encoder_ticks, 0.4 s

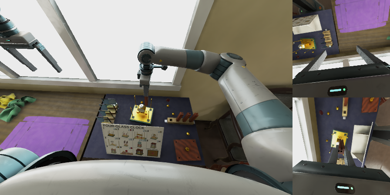R joints 81 13 -83 107 -97 97 8, 512 32 1153, 0 0 -100, -100 10 0, 22. L joints 131 75 -120 99 101 -98 22, 510 554 1307, 0 0 -100, 0 100 0, 128. Torso joints 920. Base. Camera 129 8 1635, 58 4 -81, 7 -100 0
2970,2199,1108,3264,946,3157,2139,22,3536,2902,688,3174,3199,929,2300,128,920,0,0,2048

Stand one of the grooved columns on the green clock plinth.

2992,2073,1113,3191,956,3167,2215,0,3536,2902,688,3175,3199,929,2300,128,920,0,0,2048
